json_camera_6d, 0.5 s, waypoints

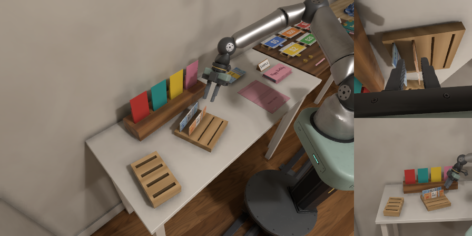R 142 -90 939, -28 91 31, 82 40 -41, 26. Base. Camera 726, -1 -69 -73
{"arm": {"position": [0.142, -0.090, 0.939], "rotation": [0.496, -0.137, 0.858, 0.821, 0.396, -0.412], "gripper": 0.026}, "base": [0.000, 0.000, 0.000]}

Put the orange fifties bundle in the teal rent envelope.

{"arm": {"position": [0.131, -0.049, 0.952], "rotation": [0.455, -0.168, 0.875, 0.848, 0.382, -0.367], "gripper": 0.026}, "base": [0.000, 0.000, 0.000]}
